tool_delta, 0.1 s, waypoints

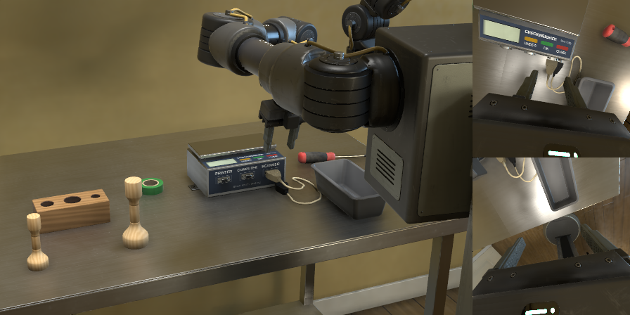R 266 562 1581, 0 100 0, 97 0 24, 110. L 109 688 1737, -10 96 25, 92 0 39, 52. Camera 821, 0 38 92, 100 -1 0

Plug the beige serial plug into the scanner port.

R501500501 L499501490501500500500
